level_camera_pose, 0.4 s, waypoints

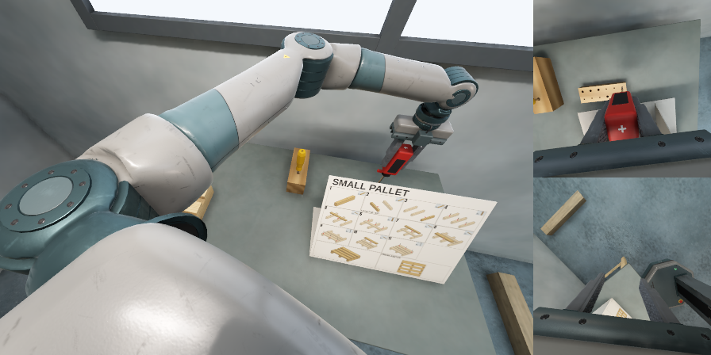R 649 387 -112, 0 100 0, -88 0 -48, 73. L 408 514 430, 0 100 0, 97 0 -22, 42. Base. Head 37 54. Camera 729, 0 81 59, 100 0 0
R662597222500600500412500452073 L602629357500600500597500478042 B500500500 E500500

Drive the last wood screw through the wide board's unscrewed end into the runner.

L602614357500600500597500478032
